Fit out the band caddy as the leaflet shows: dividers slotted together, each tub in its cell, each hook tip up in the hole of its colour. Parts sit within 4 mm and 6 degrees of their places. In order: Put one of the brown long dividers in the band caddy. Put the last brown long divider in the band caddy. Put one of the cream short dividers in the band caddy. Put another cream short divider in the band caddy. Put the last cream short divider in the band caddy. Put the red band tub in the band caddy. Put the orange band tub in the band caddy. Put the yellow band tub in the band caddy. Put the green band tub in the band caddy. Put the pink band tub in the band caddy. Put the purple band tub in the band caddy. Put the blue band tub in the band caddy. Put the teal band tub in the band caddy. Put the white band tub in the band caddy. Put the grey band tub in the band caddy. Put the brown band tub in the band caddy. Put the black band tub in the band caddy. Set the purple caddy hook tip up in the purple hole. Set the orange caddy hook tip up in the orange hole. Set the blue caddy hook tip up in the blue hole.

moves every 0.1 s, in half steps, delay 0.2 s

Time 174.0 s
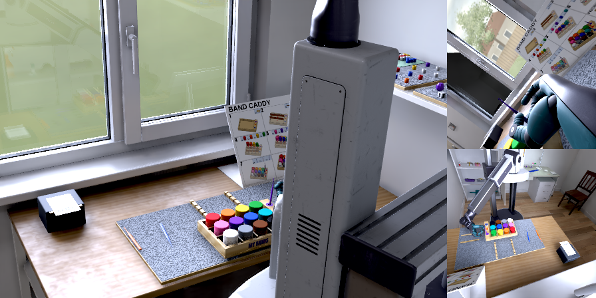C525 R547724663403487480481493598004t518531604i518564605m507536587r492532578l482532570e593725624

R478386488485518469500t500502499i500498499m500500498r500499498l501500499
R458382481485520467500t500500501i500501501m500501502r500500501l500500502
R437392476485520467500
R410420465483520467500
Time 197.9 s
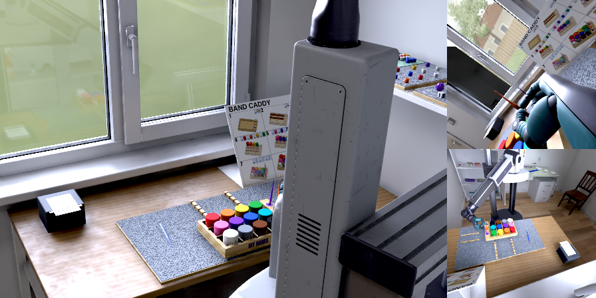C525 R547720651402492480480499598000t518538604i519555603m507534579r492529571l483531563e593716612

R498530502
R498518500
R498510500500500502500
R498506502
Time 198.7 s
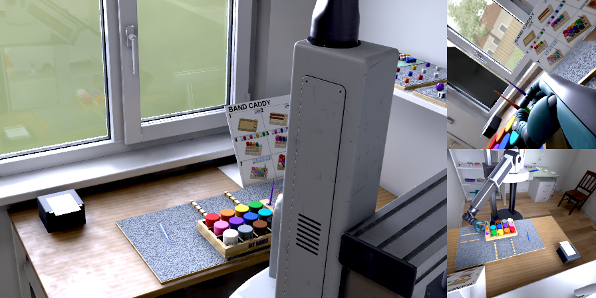C525 R547728651402490480480499598000t518538604i519555603m507534579r492529571l483531563e593725613

Rt500499500r499500500l500500501
Rt500496500i499505501m500501503r500501502l500501502
Rt500493501i499508502m500501505r500501503l501501502
Rt500493500i499508501m500501506r500501503l500501504
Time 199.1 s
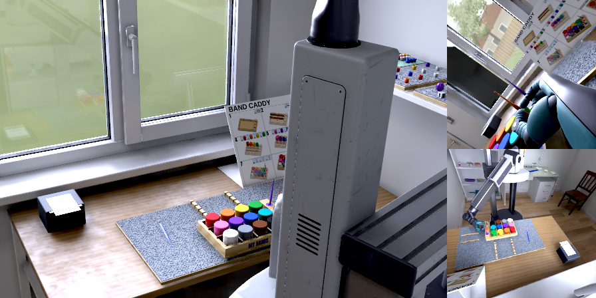C525 R547728651402491480480499598000t518537604i519555603m507534579r491529572l482531564e594725613

Rt500496500i499505501m500501505r500501503l500501502
Rt500499500r500501503l500501502
Rl500501502
Rr500500502l500500504
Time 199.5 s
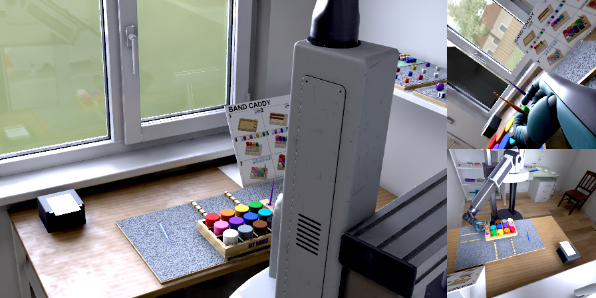C525 R547728651402491480480499598004t518530604i518564605m507536585r491531576l482532567e593725613

hold
Rm499501501
hold
hold
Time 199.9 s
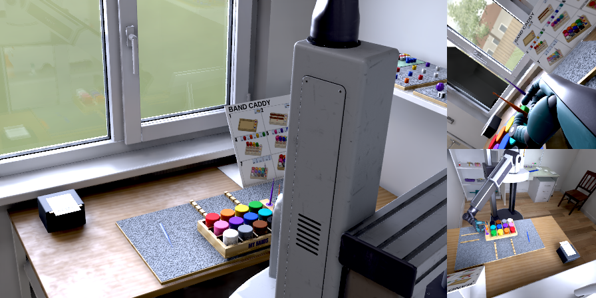C525 R547728651402491480480499598004t518531604i518564605m507536586r491531578l482532570e594725613

R508500503
R517500505
R527496506
R533488507500500498500t499502500i500498500
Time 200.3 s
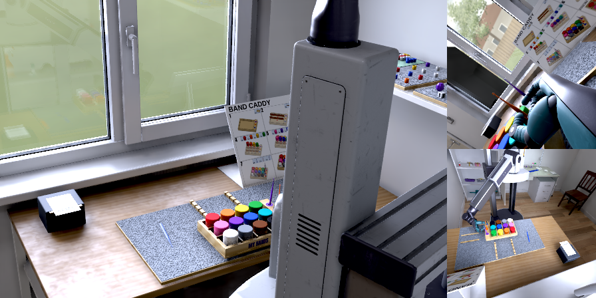C525 R549728651402491480480499598005t518531604i518564605m506537587r491531578l482532570e594725613

R521470505505498495500t500502499i501498499m500499499r500500499l501500500
R504446503512498488500t500503499i501497499m501498496r500499496l501500497
R488418500522496475500t500500499i500499500m501500500r500500499l500500501
R478396499534494465500t500501500m500501501
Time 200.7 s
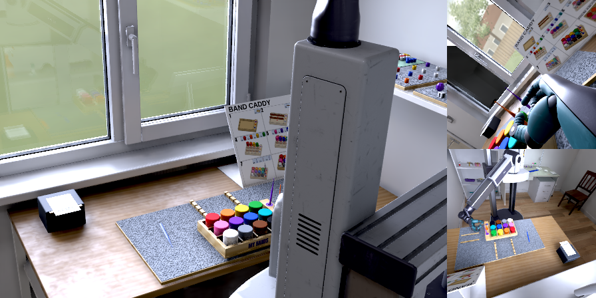C525 R554724652402494479479497598002t517532604i519563605m506536586r491531578l482532570e600721614

R459396493540488462500l500501502
R437408490540484462500
R415430486538480464500
R398452482536476465500
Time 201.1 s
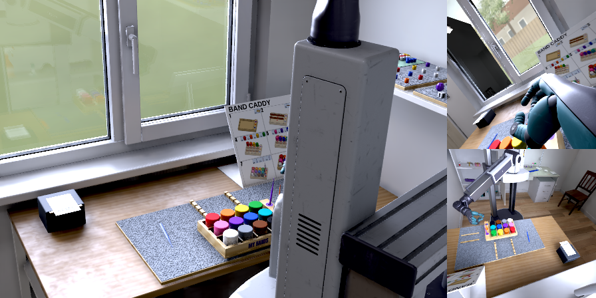C525 R548704651406525475470479593001t517533604i518562605m506536586r491531578l482532570e597696616

R388474480534474467500
R384488479531472469500
R384494479531470471500
R384496479533468473500
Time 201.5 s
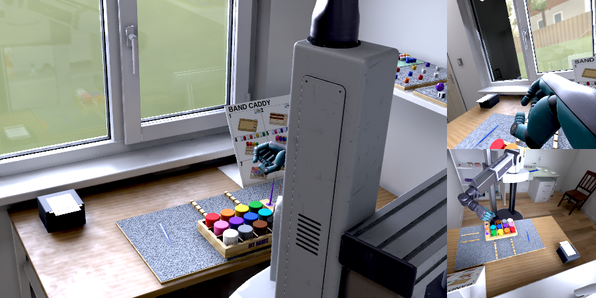C525 R526696647422556470447467578001t517534604i518562605m506537586r491531578l482532570e579676618

R384496479535466473500
R384496478537466473500
R386496478536464477500
R386500476536462477500
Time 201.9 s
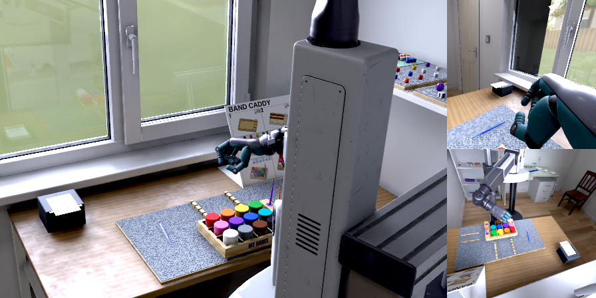C525 R505696643441575470425464556001t517534604i518562605m506537586r491531578l482532570e555666620

R388514478534462479500
R394532479531464481500
R412560482528464478500
R430586485524464477500
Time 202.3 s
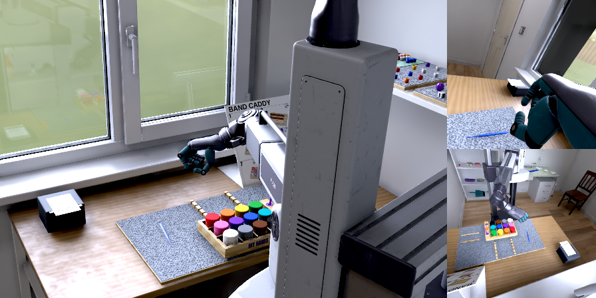C525 R481697638464591479408468522001t517534604i518562605m506537586r491531578l482532570e529659621

R451602490520466479500
R465612492520468479500
R477612494517468480500
R486606496515470480500
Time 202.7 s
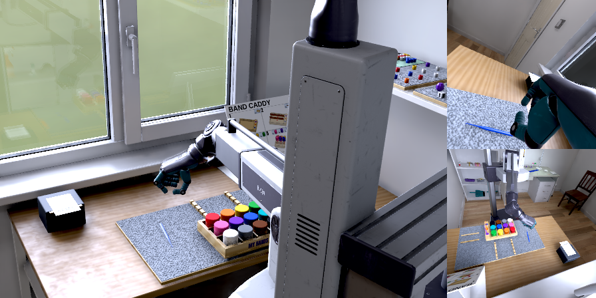C525 R465718635486599491402485488001t517534604i518562605m506537586r491531578l482532570e508667622

R494588499512478486500
R496562499507488493500
R498532500503496496500
hold
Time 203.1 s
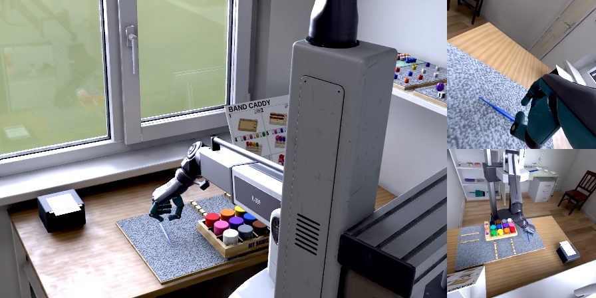C525 R463739634499600500405499469001t517534604i518562605m506537586r491531578l482532570e497682624

R500500500
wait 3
R502498500
hold
hold
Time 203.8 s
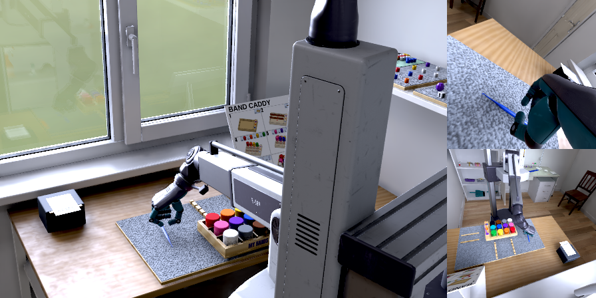C525 R463742634500600500405500468001t517534604i518562605m506537586r491531578l482532570e496685624

hold
R497498504500496500500
R495498503500494500500
R499504492
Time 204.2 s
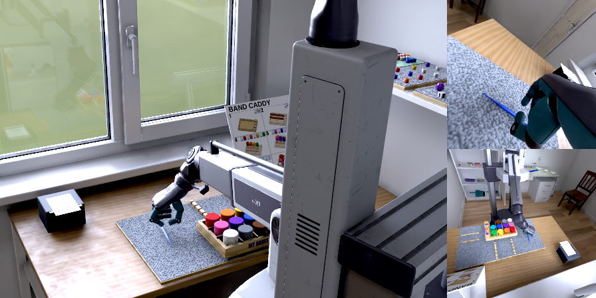C525 R463741634500600500405500468001t517534604i518562605m506537586r491531578l482532570e497685624

R506514477
R511520471
R510522475
R507522483
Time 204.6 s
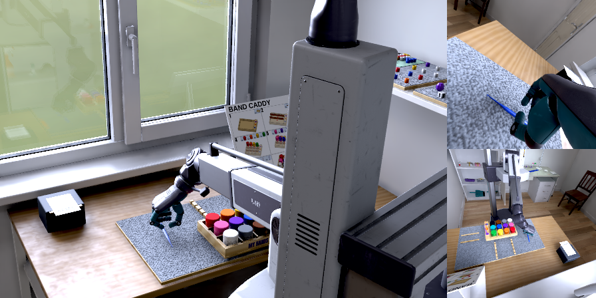C525 R463742632500600500406500465001t517534604i518562605m506537586r491531578l482532570e497686622

R504520490
R501518496
R500516500
R500510502
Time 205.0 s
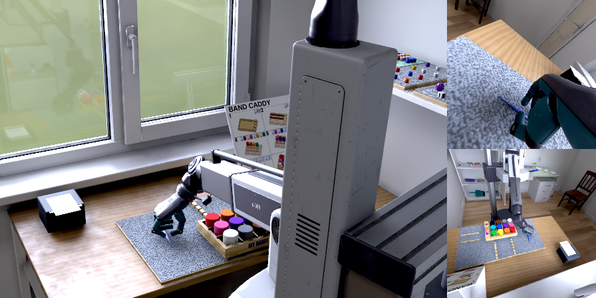C525 R465747628500600500406500466001t517534604i518562605m506537586r491531578l482532570e498690618

R500506500
Rt500501500i500498499
Rt500505500i501495498
Ri501495499
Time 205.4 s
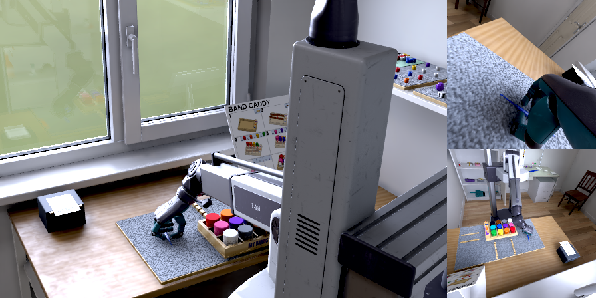C525 R465749628500600500406500466001t517534604i518562605m506537586r491531578l482532570e498692618

Ri501495499
Ri500496499
Rt500501500i500496499
Rt500502500
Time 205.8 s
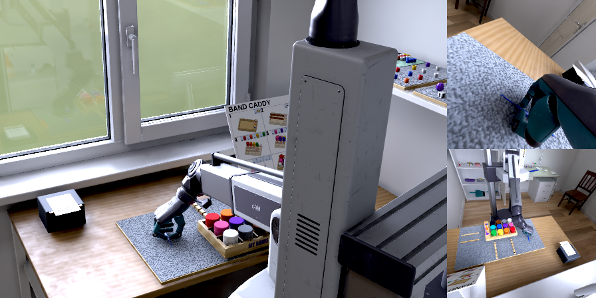C525 R465750628500600500406500465000t517538604i519556603m506537586r491531578l482532570e498692618

Rt500499500i500499500
Rt500501499i500498499m500499498r500499498l501499499
Rm500498496r500499496l501499497
R500500502t501502498i501497498m500498496l501499496
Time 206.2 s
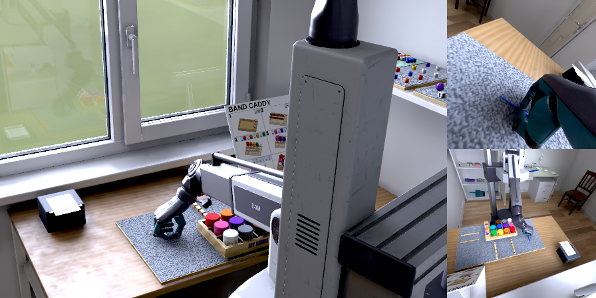C525 R465749628500600500406500465000t517538604i519555603m506537586r491531578l482532570e498692618

R500494502m500498496r500499496
R500486502t500503499m500499496r500499496l501500497
R498482500r500499496
R498480500i500498499m500500498
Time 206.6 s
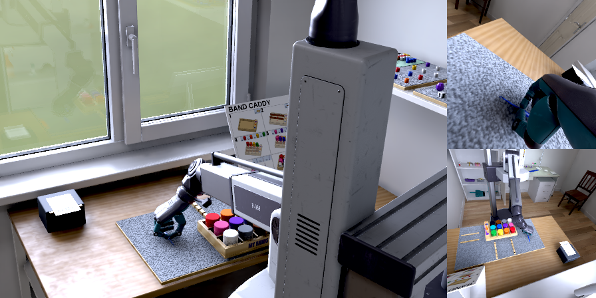C525 R465749628500600500406500465000t518538604i520554603m506534582r492530574l482531566e498691618

R500474500
R500472502
R500482502
hold
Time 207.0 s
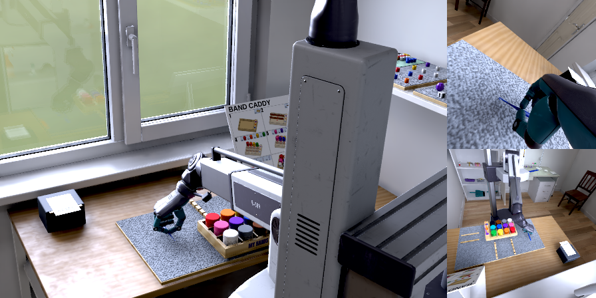C525 R465743628500600500406500465000t517538604i520554603m506534579r492529571l482531564e498687618

hold
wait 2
R500510500
R500520500
R500524500
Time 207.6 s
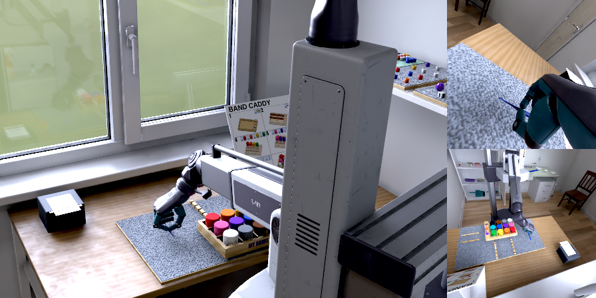C525 R465742628500600500406500465000t517538604i520554603m506534579r492529571l482531564e498685618

R500524500
R498520502
R498514502
R500510500t501503497r500500498l501500500
